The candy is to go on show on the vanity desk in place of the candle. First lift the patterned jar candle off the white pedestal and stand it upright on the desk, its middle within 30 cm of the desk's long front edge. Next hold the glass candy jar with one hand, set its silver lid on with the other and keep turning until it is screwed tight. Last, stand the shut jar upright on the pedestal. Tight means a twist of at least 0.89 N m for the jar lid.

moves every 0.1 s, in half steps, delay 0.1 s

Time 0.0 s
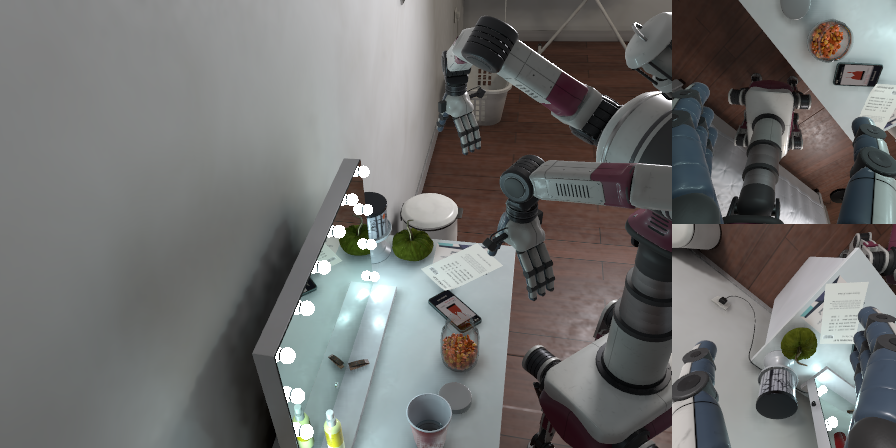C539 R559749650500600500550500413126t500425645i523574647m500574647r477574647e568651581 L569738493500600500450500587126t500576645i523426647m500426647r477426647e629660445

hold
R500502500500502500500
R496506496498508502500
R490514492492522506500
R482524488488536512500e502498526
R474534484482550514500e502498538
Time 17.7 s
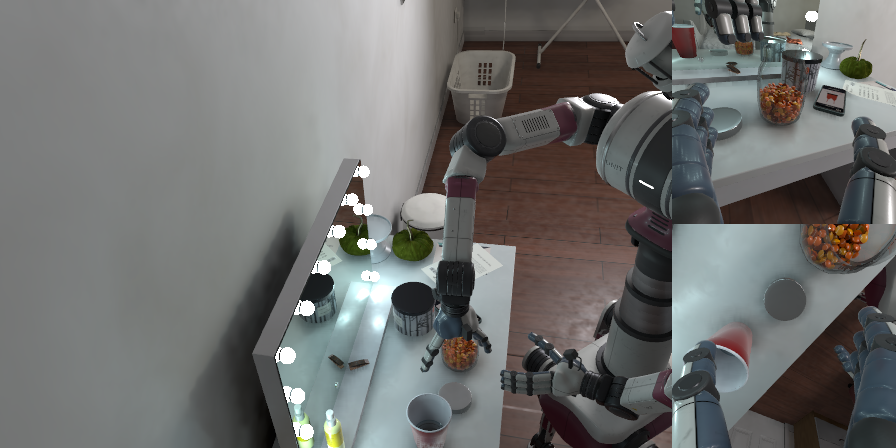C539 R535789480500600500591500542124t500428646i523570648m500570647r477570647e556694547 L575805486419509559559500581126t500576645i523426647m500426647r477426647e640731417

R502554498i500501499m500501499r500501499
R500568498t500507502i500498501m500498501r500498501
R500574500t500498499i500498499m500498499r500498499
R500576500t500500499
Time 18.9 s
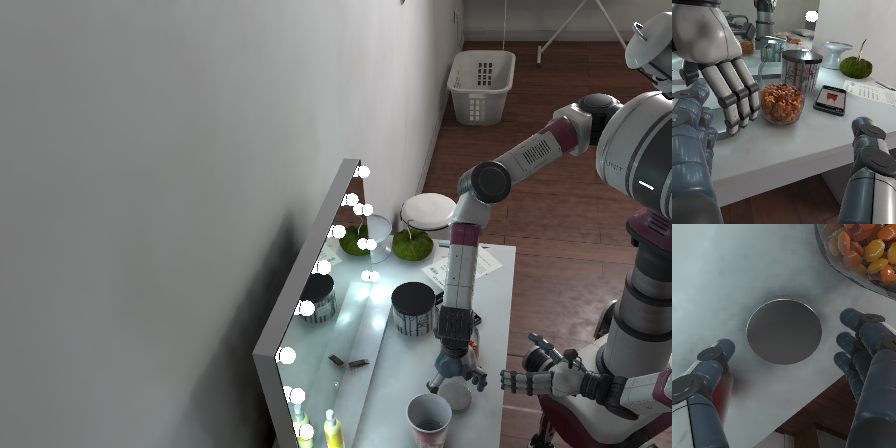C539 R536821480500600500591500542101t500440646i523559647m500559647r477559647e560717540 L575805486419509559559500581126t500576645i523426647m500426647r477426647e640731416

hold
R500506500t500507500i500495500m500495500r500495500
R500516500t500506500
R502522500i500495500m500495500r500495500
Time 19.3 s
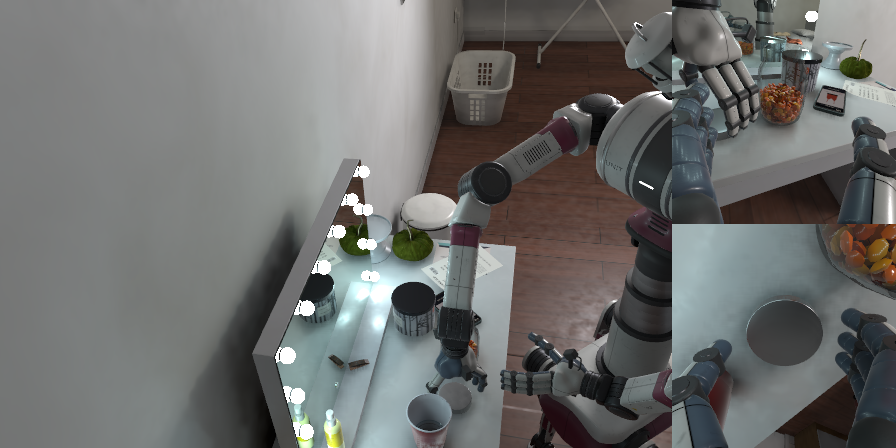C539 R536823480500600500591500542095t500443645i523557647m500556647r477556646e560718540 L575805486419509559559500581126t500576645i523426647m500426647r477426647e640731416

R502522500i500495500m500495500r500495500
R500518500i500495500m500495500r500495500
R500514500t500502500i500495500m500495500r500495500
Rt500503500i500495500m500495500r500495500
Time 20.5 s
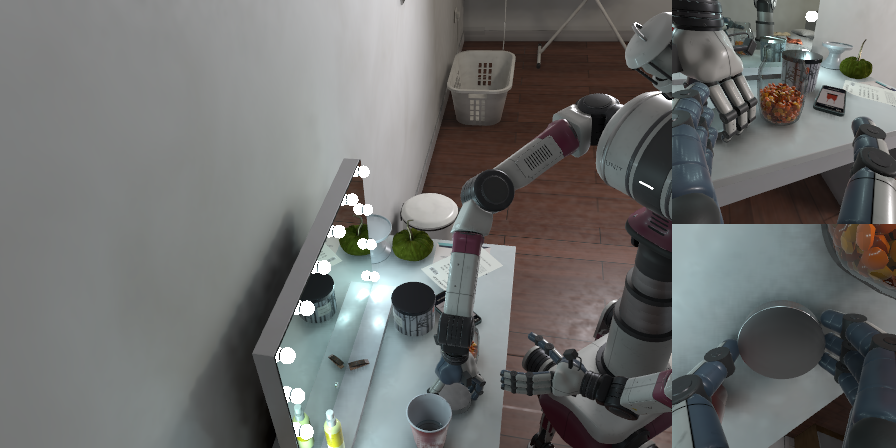C539 R536827480500600500591500542077t500449645i523540647m500544646r477540646e561722539 L575805486419509559559500581126t500576645i523426647m500426647r477426647e640731416

Ri500495500r500495500
Rt500501500i500495500r500495500
Ri500495500r500501500
R500490500t500510500i500497500m500497500r500497500
R500476500t500525498i500491498m500489499r500490498
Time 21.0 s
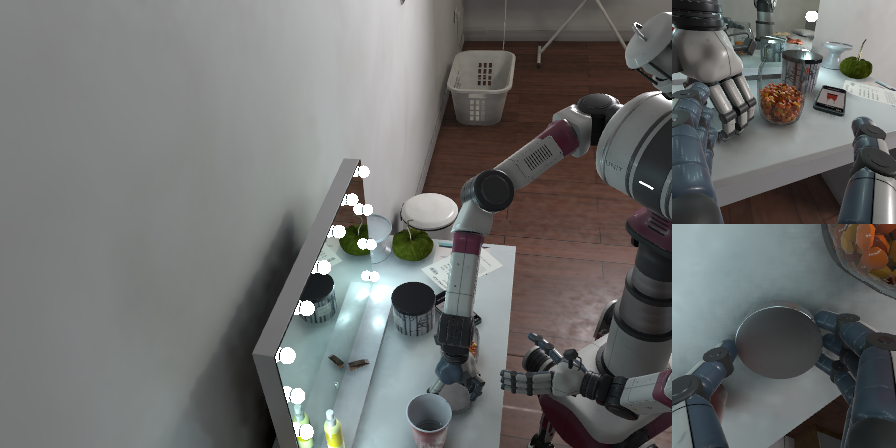C539 R536827480500600500591500542078t500447645i523535647m500543646r477537647e561722539 L575805486419509559559500581126t500576645i523426647m500426647r477426647e640731416

R500454500t500538493i500483496m500482498r500482496
R500436502t500540491i500479495m500479497r500479495
R502416504t500540491i500478495m500478497r500478495e480436526 L494504504
R504406508e482426530 L486508510
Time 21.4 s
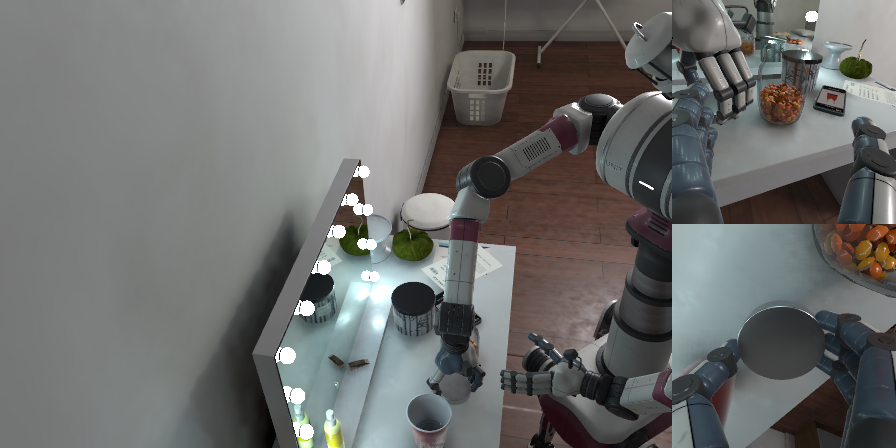C539 R536813480499600500591501542072t500452644i523536647m500542646r477536646e558710542 L574805486419509559559500581126t500576645i523426647m500426647r477426647e640731417

R504402514e484424532 L474514520
R508404518502498498500 L464520528
R510412522502494498500 L454526536
R512424528502488500500 L448530538500500500500
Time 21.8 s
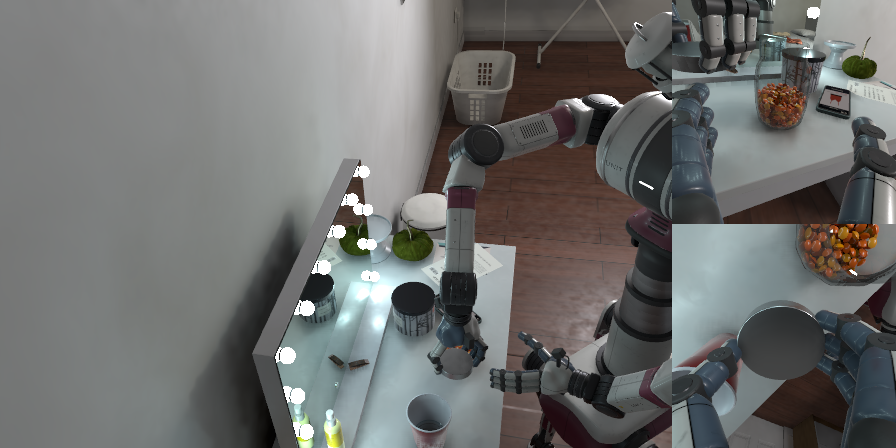C539 R538793484499600500590501544072t500452644i523536647m500542646r477536646e555694550 L567809492420508559559500581126t500576645i523426647m500426647r477426647e635736423

R514444538504476500500 L450528536
R518462544508464502500 L458524532
R520482550510454504500 L472518522
R522494554510448508500 L482510512
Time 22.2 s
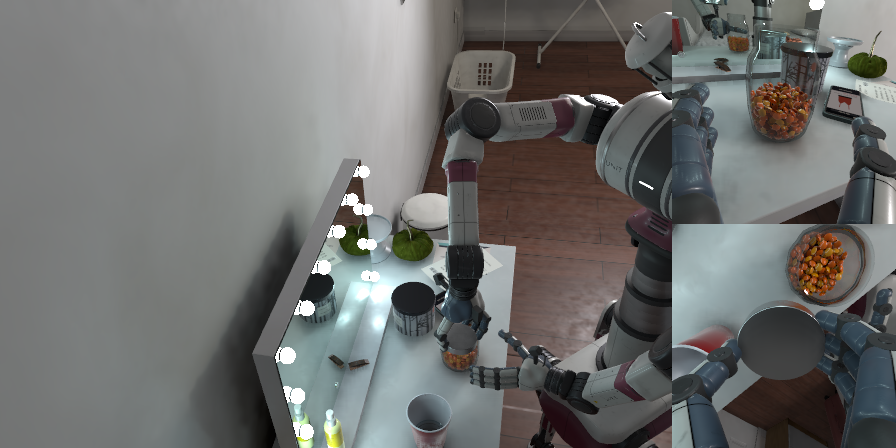C539 R541784493496600504577501564072t500452644i523536647m500542646r477536646e555684557 L558814498420508559559500581126t500576645i523426647m500426647r477426647e631742432

R524504556510450510500e498476530 L492506506
R522506554512456512500
R520512546512466514500 L500500500
R516514536512478516500
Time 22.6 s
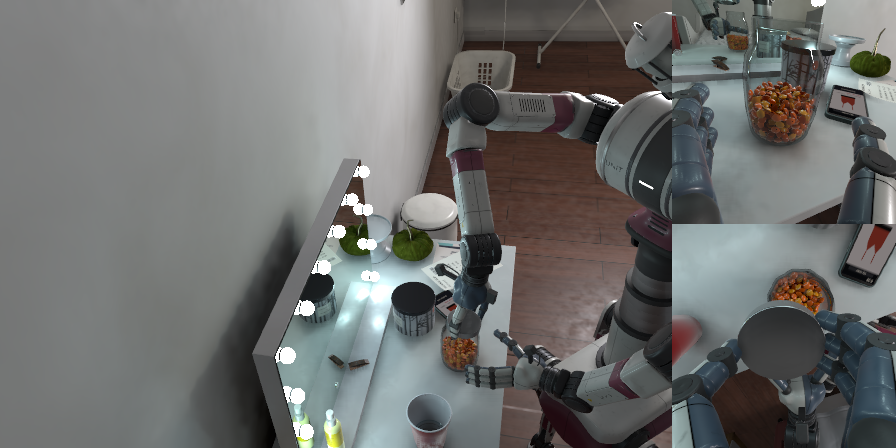C539 R545786504485599508552501585072t500452644i523536647m500542646r477536646e555678561 L557815499420508559559500581126t500576645i523426647m500426647r477426647e630742433

R512514524510490514500
R508510514506498510500
R504506508
R500502502502500502500
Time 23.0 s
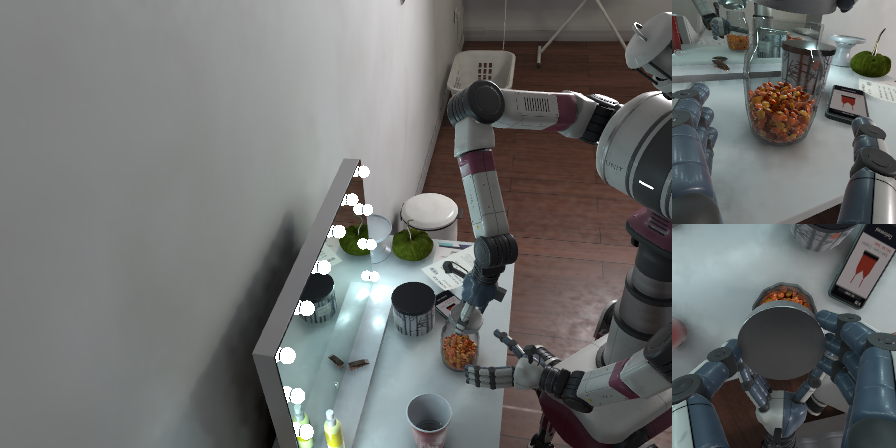C539 R547788508477597512548501588072t500452644i523536647m500542646r477536646e557676558 L557815499420508559559500581126t500576645i523426647m500426647r477426647e630742433

R500500500
hold
hold
R500500500502500498500 L480504514t500495500i500505500m500505500r500505500
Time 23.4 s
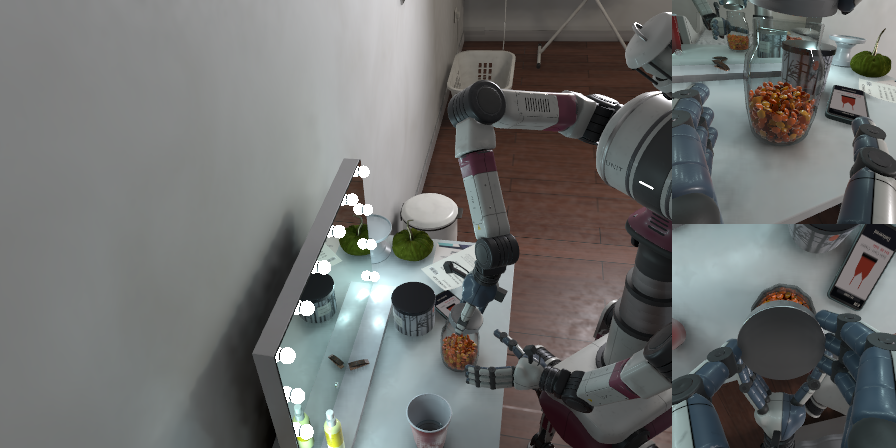C539 R547788508477596513548500588072t500452644i523536647m500542646r477536646e557676558 L557815499420509559559500581126t500576645i523426647m500426647r477426647e630742433

R500502500 L460510530
R498504500 L446512542t500495500i500505500m500505500r500505500
R498506500 L444512542t500496500i500504500m500504500r500504500e484524552
R500506500 L452510536t500497500i500504500m500504500r500504500
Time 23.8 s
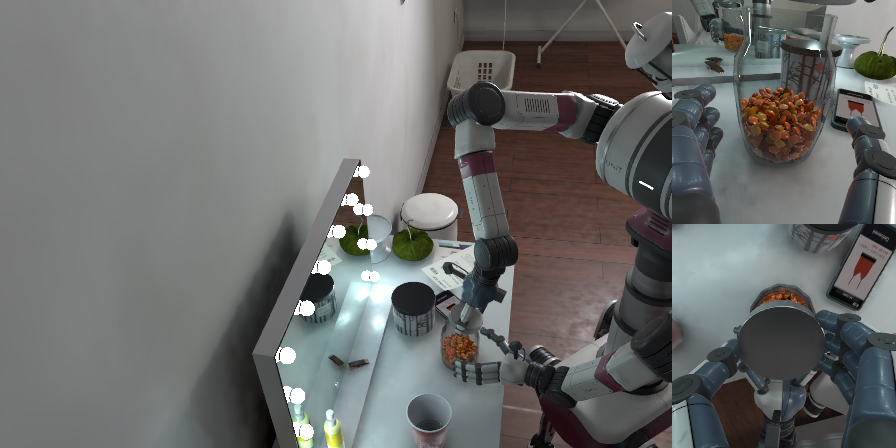C539 R547789508478597513548499588072t500452644i523536647m500542646r477536646e557677557 L547817507420508559559500580119t500570645i523433647m500433647r477433647e626746443

R500506500 L464508528t500497500i500504500m500504500r500504500
R500506502 L476504518t500497500i500504500m500504500r500504500
R500506502 L486504510t500497500i500504500m500504500r500504500
R500506500 Lt500497500i500504500m500504500r500504500
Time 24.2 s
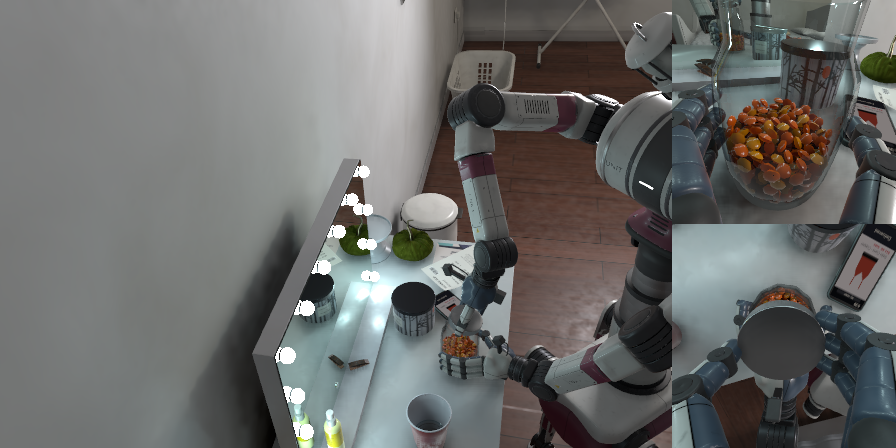C539 R547790508478597513548499588072t500452644i523536647m500542646r477536646e557677557 L541818511420508559559500581111t500566645i523437647m500437647r477437647e625748449

R500506500 Lt500497500i500504500m500504500r500504500
R498506502 Lt500497500i500504500m500504500r500504500
R494506504 Lt500497500i500504500m500504500r500504500
R490502506 Lt500496500i500504500m500504500r500504500
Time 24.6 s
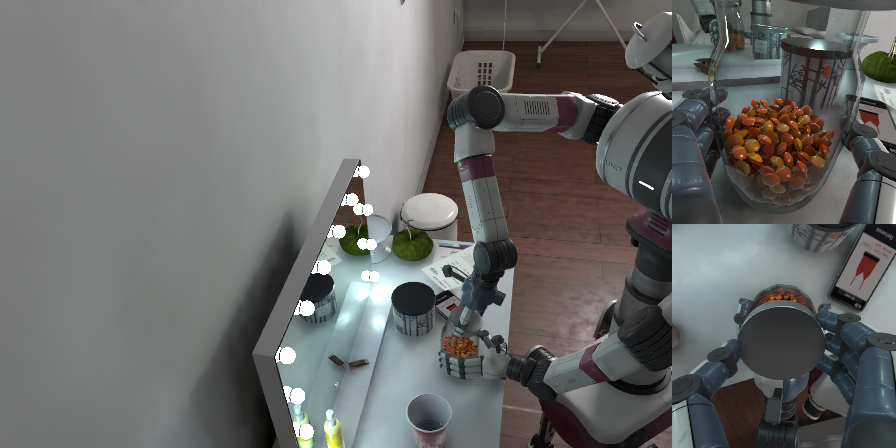C539 R546791509478597513548499588072t500452644i523536647m500542646r477536646e557678557 L541819511420508559559500581103t500563646i523442647m500442647r477442647e625749449

R488500506 Li500504500m500504500r500504500
R488500506 Lt500496500i500504500m500504500r500504500
R490502506 Lt500496499i500504500m500499500r500504500
R494502504498500496500 Lt500496499i500499500m500499500r500504500
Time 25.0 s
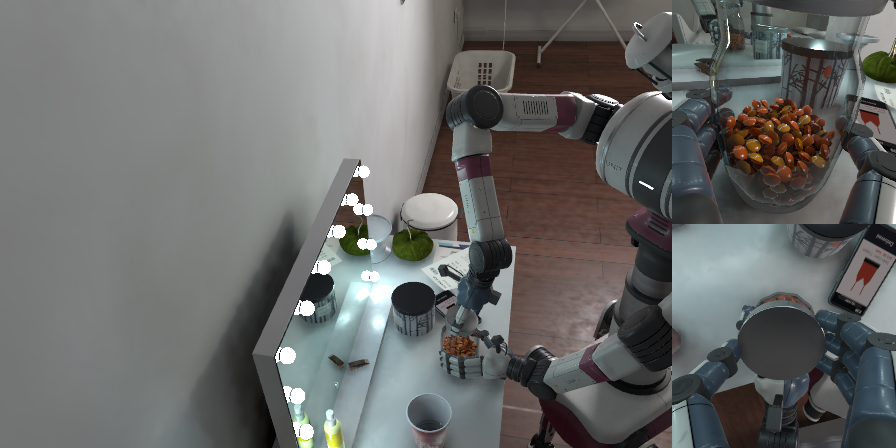C539 R544791510478597513548499588072t500453644i523536647m500542646r477536646e556678558 L541819511420508559559500581095t500558646i523446647m500445647r477447647e625749449

R494502502494500490500 Lt500496499i500499500r500499500
R494504502492500486500 Lt500496500r500499500
R494506504490500482500 Lt500496500
R496506502490500480500e482526544
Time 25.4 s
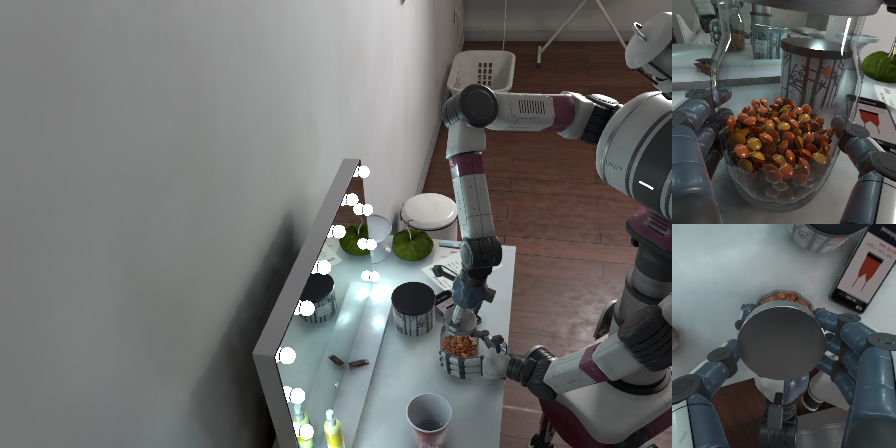C539 R543792510488599508548499588072t500452644i523536647m500542646r477536646e553681564 L541819511420508559559500581092t500554645i523445647m500444647r477446647e625749449

R496504500488500480500 Lt500495500i500504500m500503500r500504500
R500504500490500484500 Lt500480500i500512501m500511501r500512501
R502504500494502490500 Lt500466496i500520500m500519500r500520500
R502502498496500494500 Lt500463494i500521500m500520500r500521500
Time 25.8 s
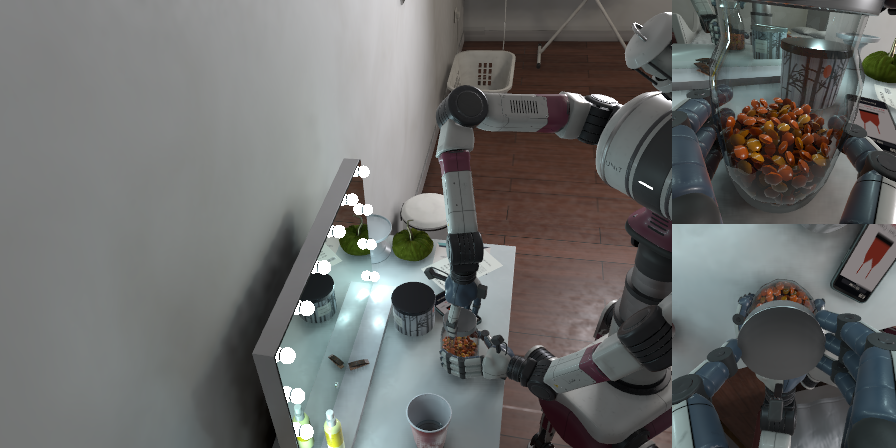C539 R543793510499600502548499588072t500452644i523536647m500542646r477536646e551685571 L541819511420509559559500581086t500550645i523447647m500446647r477448647e625749449

Lt500463493i500522499m500521499r500522499
R500500500 Lt500465494r500523499
Lm500522499
hold
R500504500
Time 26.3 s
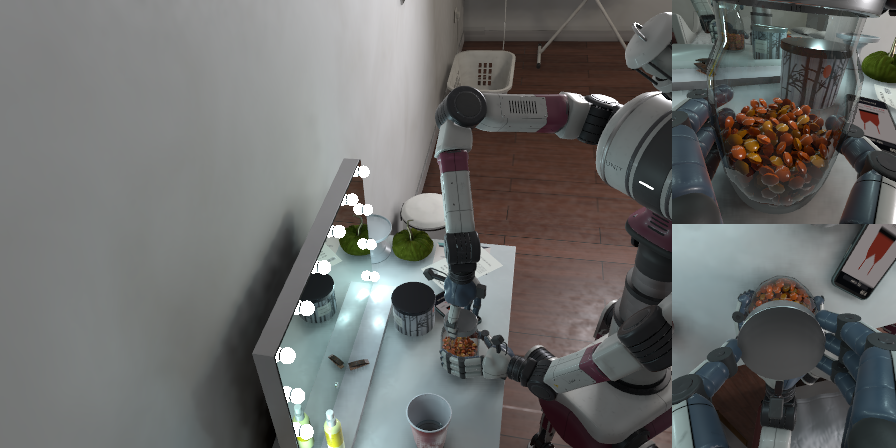C539 R543793510500600501548499588072t500452644i523536647m500542646r477536646e551686572 L541819511420508559559500581085t500549644i523447647m500446647r477447647e625749449

R500512500498500500500
R502516500498518500500
R502512500498546500500
R502510500500576500500
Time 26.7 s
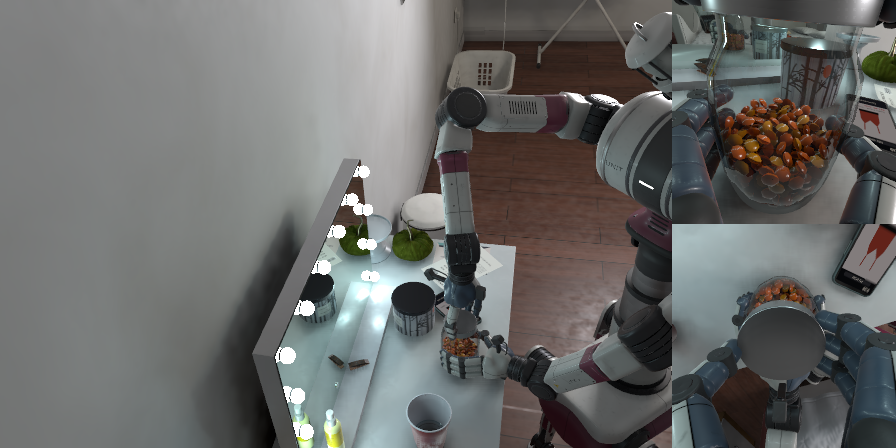C539 R544794510500600500556499583072t500452644i523536646m500542646r477536646e551686571 L541819511420508559559500581085t500549644i523447647m500446647r477447647e625749449

R502508498500598500500
R504506498498594502500
R502506500498568502500
R502506500498546500500
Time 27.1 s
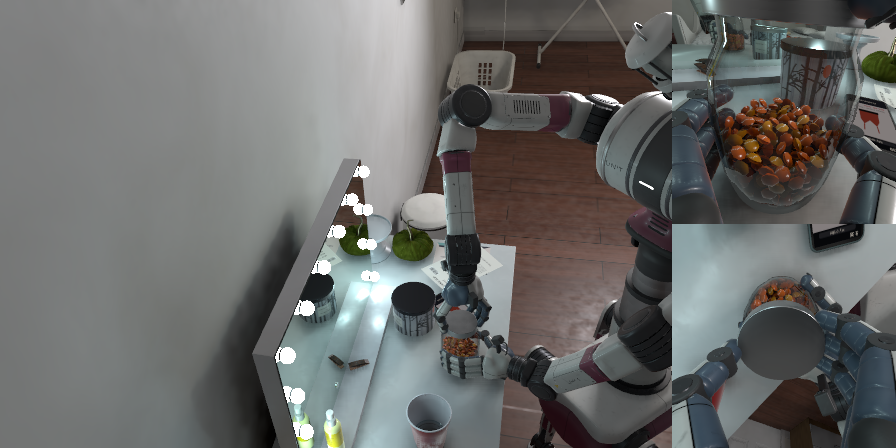C539 R544794510500600500594500535072t500452644i523536646m500542646r477536646e552683568 L541819511420508559559500581085t500549644i523447647m500446647r477447647e625749449

R500506500500538500500
R502506500500538502500
R502506500500538502500
R502506498500552502500
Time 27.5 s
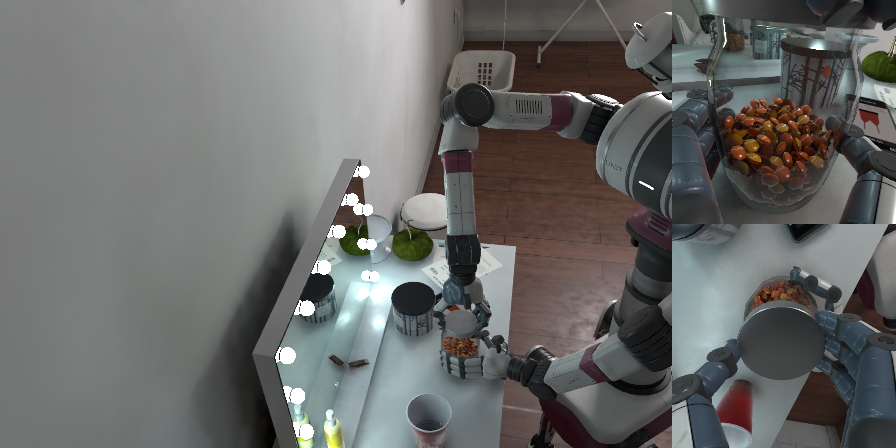C539 R544795510500600500600500507072t500452644i523536646m500542646r477536646e553681566 L541819511420508559559500581085t500549644i523447647m500446647r477447647e625749449

R500506498500580500500
R500506498500602500500
R500506498500612500500
R500504498500614502500
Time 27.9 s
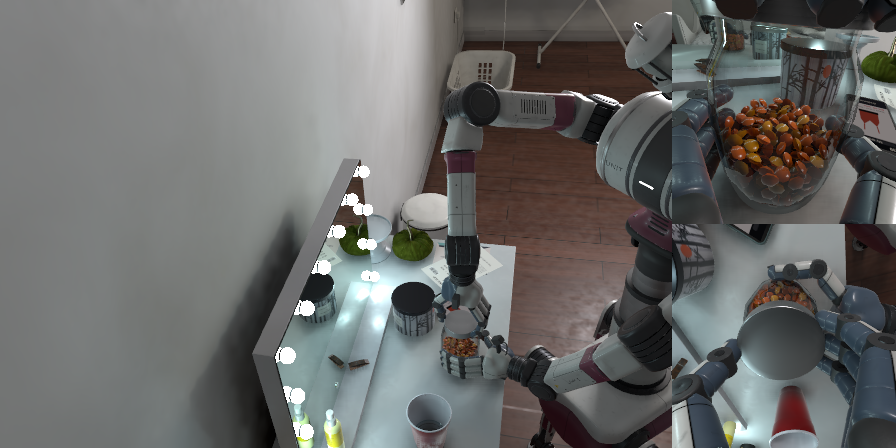C539 R544795509501600500581499441072t500452644i523536646m500542646r477536646e556676560 L541819511420508559559500581085t500549644i523447647m500446647r477447647e625749449

R500504498500614500500
R500506498500614500500
R498506498502614500500
R500506498502614500500
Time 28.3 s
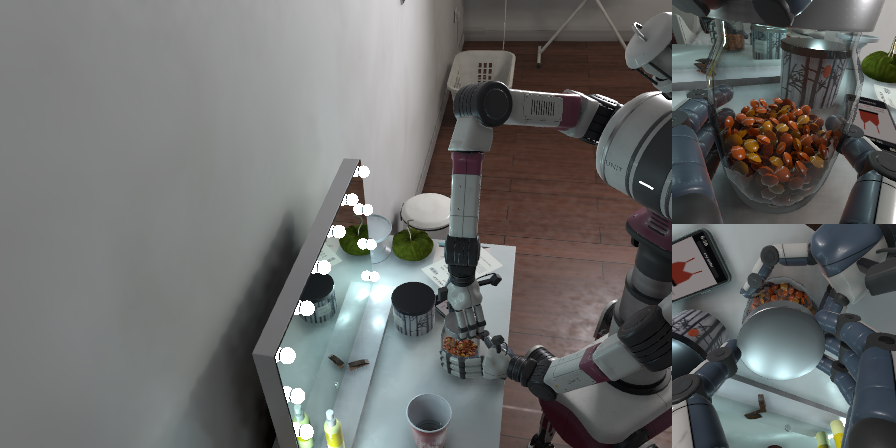C539 R543795509500600499522499402072t500452644i523536646m500542646r477536646e560673554 L541819511420508559559500581085t500549644i523446647m500446647r477447647e625749449

R500506500500614500500
R500504502500614500500
R498506502500612498500
R500506500500612498500
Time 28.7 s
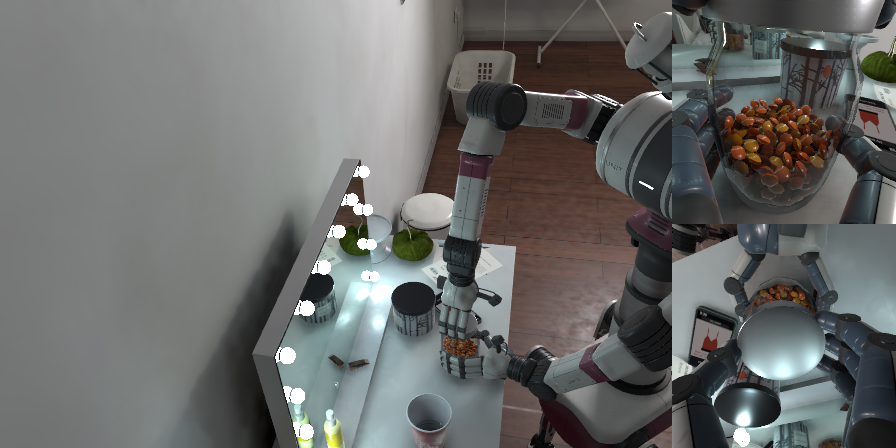C539 R543795509500600499436499423072t500452644i523536646m500542646r477536646e566669544 L541819511420508559559500581085t500549644i523446647m500446647r477447647e625749449

R500506502502614498500
R500506500502610498500
R500506500500602498500
R502506502500592498500
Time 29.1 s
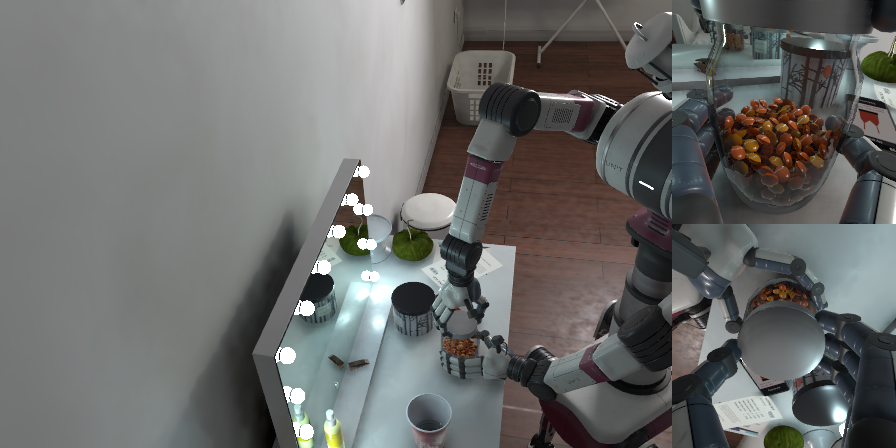C539 R542795509499600500400499491072t500452644i523536646m500542646r477536646e572668537 L541819511420508559559500581085t500549644i523446647m500446647r477447647e625749449

R502506502500582498500
R502504500500572498500
R502506502500566498500
R502506502500562498500
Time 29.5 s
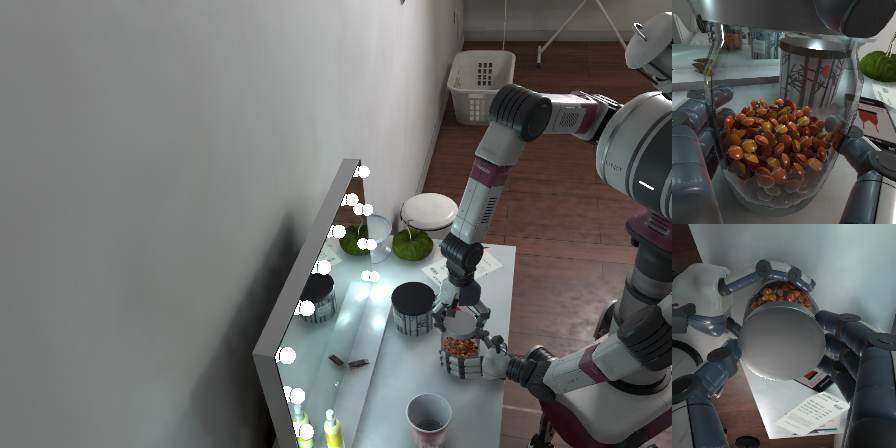C539 R542795509499600500409499541072t500452644i523535646m500542646r477537646e576668532 L541819511421508561561500579084t500548644i523447647m500446647r477447647e625748450

R502506504500556498500
R502506502500548498500
R502506504500540496500
R502506502498530496500
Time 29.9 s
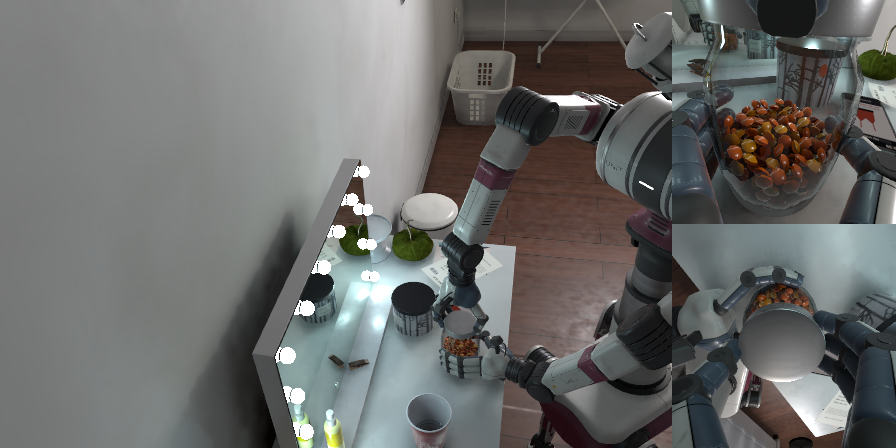C539 R542795510499600500422499563072t500452644i523534646m500542646r477537646e578668530 L541819511422509562563500578084t500548644i523447647m500446647r477447647e624748450

R502506502498522498500
R504506502500520498500
hold
hold
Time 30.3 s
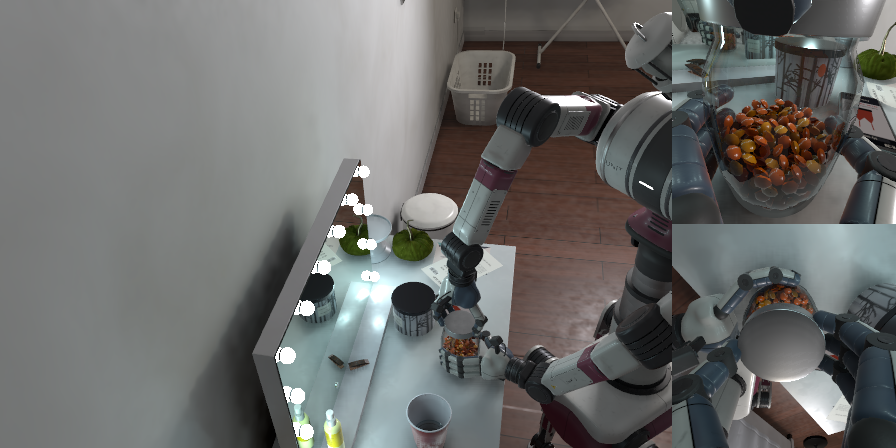C539 R543795510499600501427499568072t500452644i523534646m500542646r477537646e578668529 L541819511423509563563500577084t500548644i523447647m500446647r477447647e624748450

R502506502498514498500
hold
hold
R502506502500512498500 Lt500473497i500518500m500518500r500519499
Lt500490500i500507500m500507500r500507500
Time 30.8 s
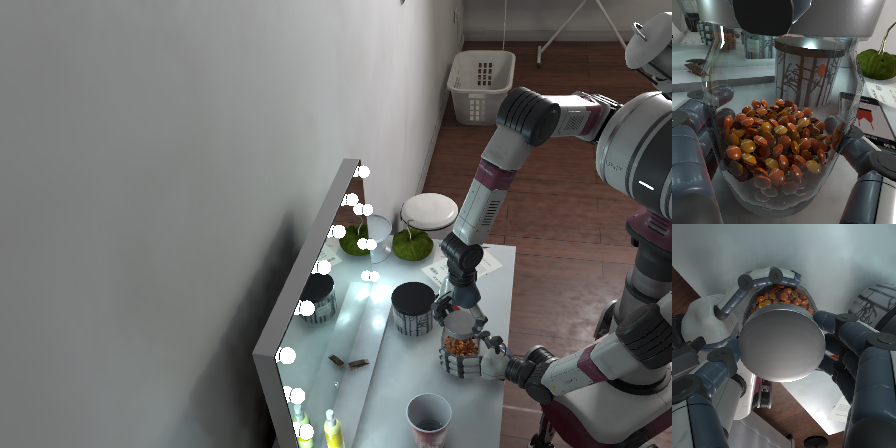C539 R543795510499600500427499568072t500452644i523534646m500542646r477537646e578668529 L541819511423509563563500577084t500548644i523447647m500446647r477447647e624748450

R502506502498508498500 Lt500501500i500499500m500499500r500499500
R502506504498504498500 Lt500502500i500498500m500498500r500498500
R502506504500500498500 Lt500503500i500496500m500496500r500496500
R502504502500496498500 L502502496t500503500i500495500m500496500r500496500
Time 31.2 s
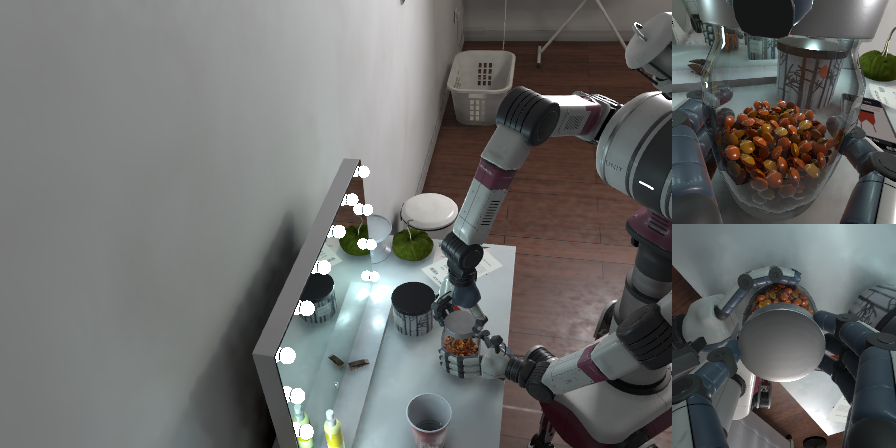C539 R543795510499600500426499567072t500452644i523534646m500542646r477537646e578668530 L541818511421508561561500579088t500551644i523446647m500445647r477446647e624748450

R502496502500496498500 L502502496t500514501i500489500m500489500r500489500
R502484502500496498500 L506500494t500526500i500484500m500484500r500484500
R500458500500500500500 L520494486t500524499
R500430500498506500500 L536490474t500512500i500492500r500492500
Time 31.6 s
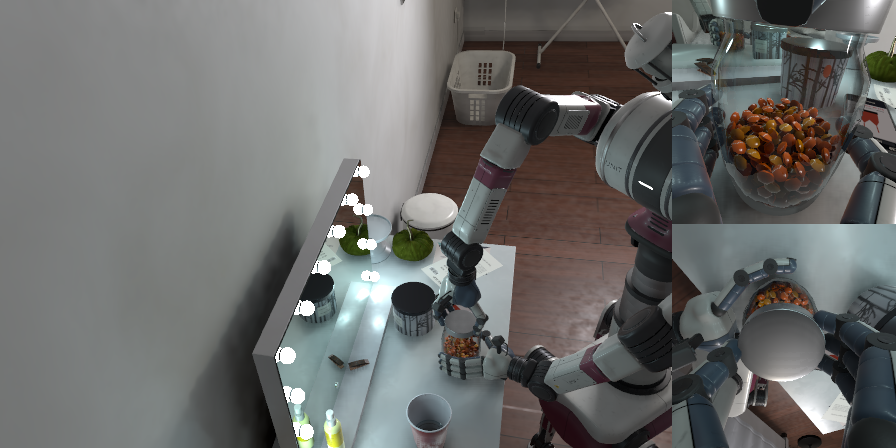C539 R543794510500600500424500565072t500452644i523534646m500542646r477537646e579665531 L542819510420509559559500581122t500569645i523430647m500430647r477431647e625748447

R502414504498508500500 L554484462m500498500r500497500
R500406510500506498500 L566476452
R500414522502496500500 L574466446e530462420
R500432534502486500500 L574458446i500501500e536458420
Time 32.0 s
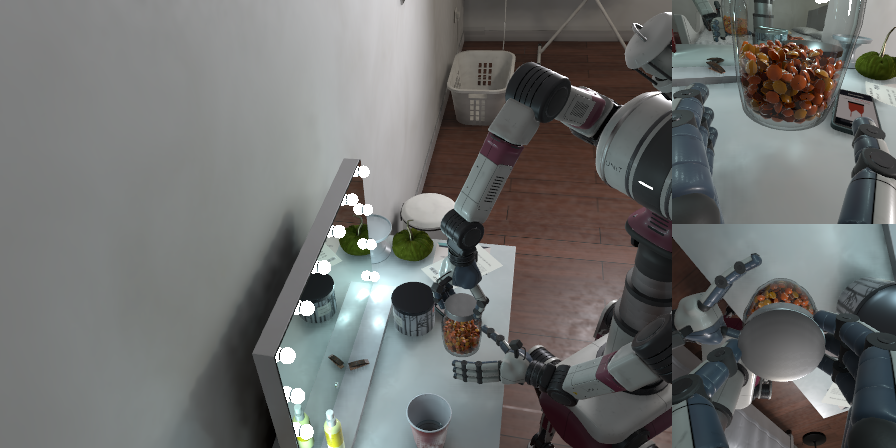C539 R543776511500600500426500568072t500452644i523534646m500542646r477537646e586653536 L554814501419509558559500581126t500576645i523425647m500426647r477426647e630741433

R502452548500474498500 L566456454
R500466556500466498500 L554458462
R500472560500462500500 L538468472
R500472560500460500500 L524478482
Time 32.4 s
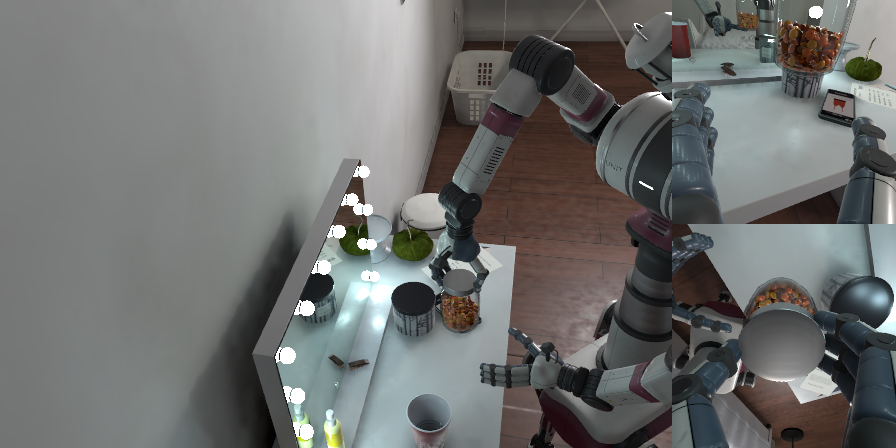C539 R543767522500600500414500551072t500452644i523534646m500542646r477537646e585645547 L567806492419509558558500581126t500576645i523427647m500426647r477426647e636733420

R500474562502460500500 L512490492
R496478568502462500500 L504496498
R492480572500462500500
R492484576500462500500
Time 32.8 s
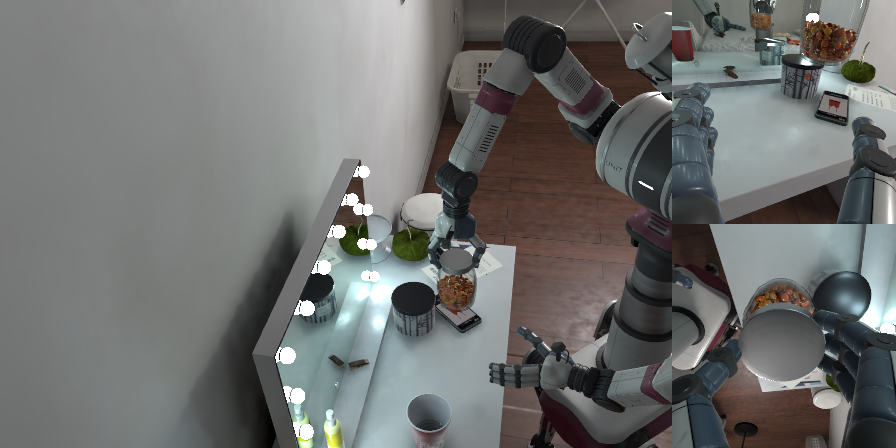C539 R543763534500600500404500528072t500452644i523534646m500542646r477537646e584641557 L569804490419509559559500581126t500576645i523427647m500426647r477426647e637731419

R492488578502462500500
R490490580502462500500
R488490580502460500500
R488490582502460500500
